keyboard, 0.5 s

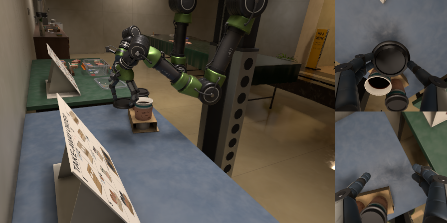R -266 319 1163, -42 91 -4, -9 0 100, 92, tips 0 -55 145, 12 54 146, -12 54 146. L -164 350 917, -2 100 -1, -89 -1 45, 72, tips 0 44 145, 12 -45 146, -12 -45 146. Base. Camera 520, 3 39 92, 100 -6 0

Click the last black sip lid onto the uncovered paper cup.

L> d19 r10 w11 e3 x15
